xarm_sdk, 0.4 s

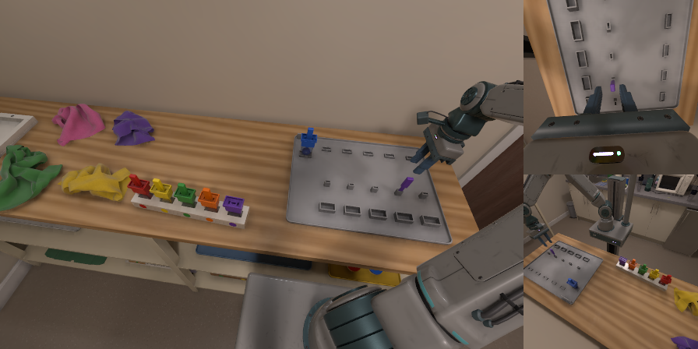R 516 -219 1027, 0 16 -99, 100 -2 -1, 32. Base. Camera -2 161 1573, 60 9 -79, 15 -99 0
arm.set_servo_cartesian([516.3, -219.1, 1027.0, -179.7, -9.4, 88.8])
arm.set_gripper_position(245)
base.move(0.0, 0.0, 0.0)

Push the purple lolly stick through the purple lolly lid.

arm.set_servo_cartesian([520.1, -231.2, 998.7, -179.9, -9.1, 88.8])
base.move(0.2, 0.0, 0.0)
